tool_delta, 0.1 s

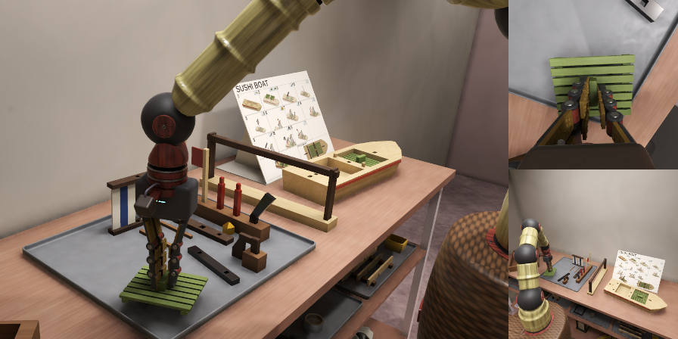R -115 495 769, 0 100 0, 98 0 -22, 11. Camera 562, 3 35 94, 100 -8 0

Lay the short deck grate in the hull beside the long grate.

R501501495500500500489
